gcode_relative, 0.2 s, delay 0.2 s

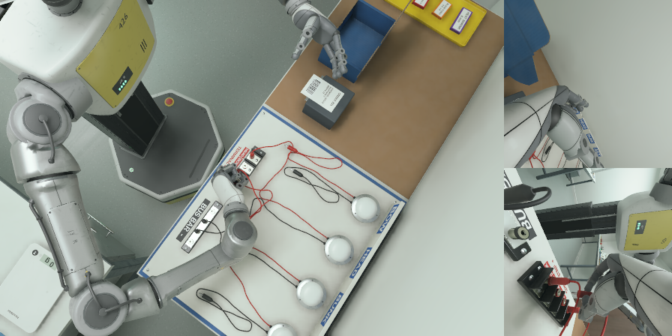R 461 -92 85, 9 75 -66, -96 24 13, 0, tips 18 38 122, 21 61 124, 7 49 68, -11 47 60. L 546 188 329, 30 -95 9, -90 -25 35, 104, tips 9 10 133, 25 -112 135, 6 -113 135, -11 -113 131. Base. Camera 568 -260 1093, -7 19 -98, 90 43 2

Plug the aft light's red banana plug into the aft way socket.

T1 G91 G1 X-0.3 Y-0.1 Z-6.0 A0.7 B-1.1 C0.3 S0.0
